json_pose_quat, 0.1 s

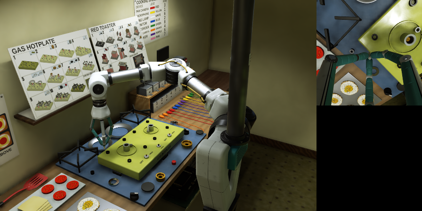R 614 -63 152, 1 0 -100, -95 -30 -1, 3, tips 0 -8 199, 8 5 199, -6 3 199. Base. Camera -216 776 914, 48 -76 -44, -85 -53 -1
{"arm": {"position": [0.614, -0.063, 0.152], "rotation": [0.003, -0.806, 0.592, -0.002], "gripper": 0.003, "thumb": [0.000, -0.008, 0.199], "index": [0.008, 0.005, 0.199], "middle": [-0.006, 0.003, 0.199]}, "base": [0.000, 0.000, 0.000]}

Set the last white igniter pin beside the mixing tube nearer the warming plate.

{"arm": {"position": [0.587, -0.133, 0.155], "rotation": [-0.001, -0.831, 0.557, -0.002], "gripper": 0.000, "thumb": [0.000, -0.004, 0.198], "index": [0.003, 0.002, 0.197], "middle": [0.000, 0.000, 0.196]}}
